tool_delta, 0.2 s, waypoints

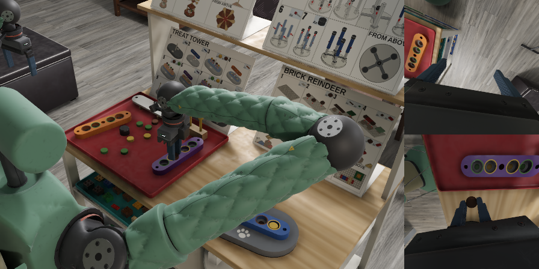R -77 870 1040, 0 100 0, 49 0 87, 25. L -639 763 1384, 0 100 0, -86 0 52, 110. Camera 989, 1 61 79, 100 -1 0

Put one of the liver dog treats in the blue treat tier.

R446491488500499500494 L500500500500500500500
